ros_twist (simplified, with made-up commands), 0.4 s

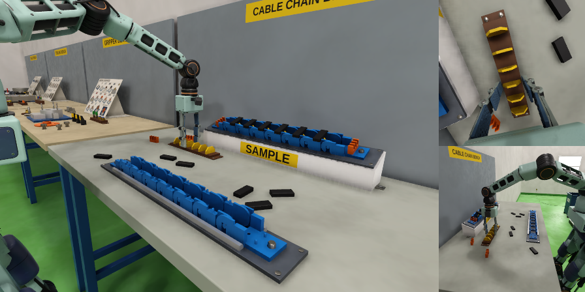R 651 103 37, 0 0 -100, -100 0 0, 54. Base. Camera 39 -666 282, 69 68 -26, 70 -71 2

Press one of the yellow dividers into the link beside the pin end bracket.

twist: {linear: {x: 0.000, y: 0.000, z: -0.005}, angular: {x: 0.00, y: 0.00, z: 0.00}}
gripper: {position: 0.014}
cmd_vel: {linear: {x: 0.000, y: 0.000}, angular: {z: 0.000}}
